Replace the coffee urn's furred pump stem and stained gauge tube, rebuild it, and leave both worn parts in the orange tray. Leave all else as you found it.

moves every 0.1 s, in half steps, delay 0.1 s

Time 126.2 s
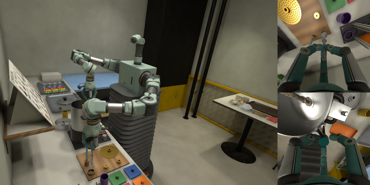C521 R425635550500600501463499593037t500474646i523513647m477513647e384567606 L459653440500600500565500424004t500511646i508495646m491495646e527592460

Lt499488493
Ri499499500m501500500 Lt499488494
Rt500504500i495497500m504498500 Lt499488494
Lt499488494
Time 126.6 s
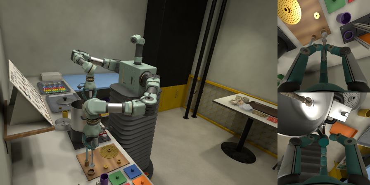C521 R425635550500600501463499593036t500474646i522513647m478513647e384567606 L459653440500600500565500424004t500511645i508495646m491495646e527592460

Rt500504500i495497500m504497500 Lt499488493
Rt500504500i495497500m504497500 Lt499488493
Rt500504500i499500499m505497500 Lt499488493
Rt500505500m500500499 Lt499488494
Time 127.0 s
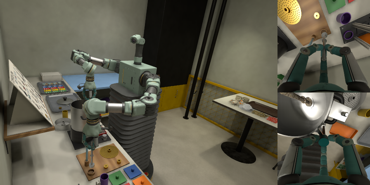C521 R425635550500600501463499593027t500478647i518510648m481510647e384567606 L459653440500600500565500424004t500511645i508496646m491495646e527592460

Rt500504498i492496496m507497496 Lt499488494
Rt500509496i484491493m514492493 Lt499488494
Rt500510495i482490492m516491492 Lt499488493
Rt500510495 Lt499488493
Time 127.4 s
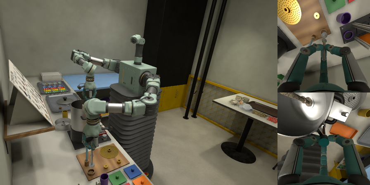C521 R425635550500600501463499593024t500480646i517510647m482510646e384567606 L459653440500600500565500424004t500511646i508496646m491495646e527592460

Lt499488493
Lt499488494
Rt500511495i483491491m516493492 Lt499488494
Lt499488494
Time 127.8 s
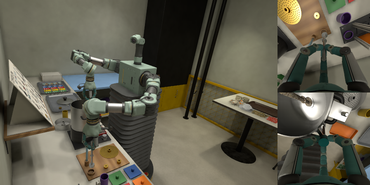C521 R425635550500600501463499593023t500480646i517510647m483509646e384567606 L459653440500600500565500424004t500511645i508496646m491495646e527592460

R500496504498484500500i483490491m517492492 Lt499488493
R500496504498460500500i482490490 Lt499488493
R500496504500430500500t500512494m518492491 Lt499488493
R500496502500406500500 Lt499488494
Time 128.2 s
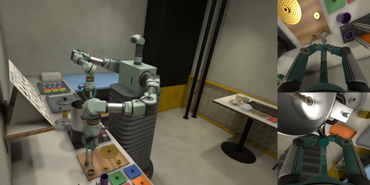C521 R425635550500600500453500588023t500480646i517510647m483509646e384566607 L459653440500600500565500424004t500511645i508496646m491495646e527592460

R500496502500392500500 Lt499488494
R500496502500386500500 Lt499488494
R500496504500390500500 Lt499488494
R500498504500400500500t500513494i480488488m520491489 Lt499488493
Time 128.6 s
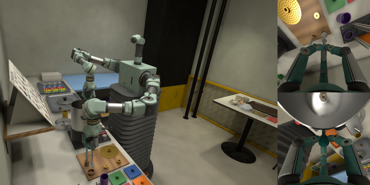C521 R425635550500600500412499547023t500481646i517510647m483509646e385562606 L459653440500600500565500424004t500511646i508496646m491495646e527592460

R500496504500426500500t500514493i479488487m521491488 Lt499488493i487507492
R500496504500456500500 Lt499488493
Ri479488488m520491489 Lt499488494
R502494502 Lt499488494
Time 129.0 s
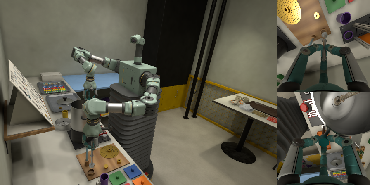C521 R425634550499600500400499509023t500481645i517509647m483509646e386560606 L459653440500600500565500424004t500511645i508495646m491495646e527592460

Lt499488494
Lt499488494
Lt499488493
R500498504 Lt499488493
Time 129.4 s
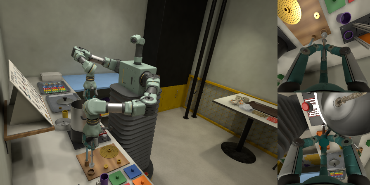C521 R425634550499600500400499508023t500481645i517509647m483509646e386560606 L459653440500600500565500424004t500511646i508495646m491495646e527592460

Lt499488493
Lt499488494
R500496504 Lt499488494
R500488504 Lt499488494
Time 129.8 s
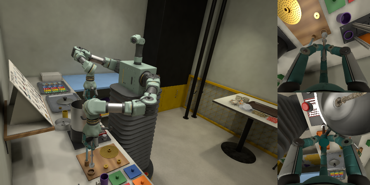C521 R425634550499600500400499508023t500481645i517509647m483509646e386560606 L459653440500600500565500424004t500511645i508495646m491495646e527592460

R500474504 Lt499488493
R500456502 Lt499488493
R496442504498504500500 Lt499488493
R483434509500510500500i478489487 Lt499488494
